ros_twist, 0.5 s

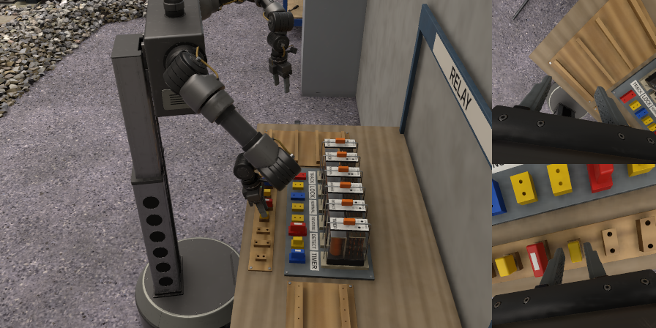R 298 -230 46, 30 -7 -95, -21 -98 1, 32. L 454 291 267, 9 4 -99, 38 -93 0, 71. Base. Camera 102 -1559 1255, 8 80 -60, 99 -12 -3

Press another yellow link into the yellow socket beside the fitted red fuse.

right_twist: {linear: {x: -0.001, y: 0.000, z: -0.016}, angular: {x: 0.00, y: 0.00, z: 0.00}}
right_gripper: {position: 0.032}
left_twist: {linear: {x: 0.000, y: 0.000, z: 0.000}, angular: {x: 0.00, y: 0.00, z: 0.00}}
left_gripper: {position: 0.071}
cmd_vel: {linear: {x: 0.000, y: 0.000}, angular: {z: 0.000}}
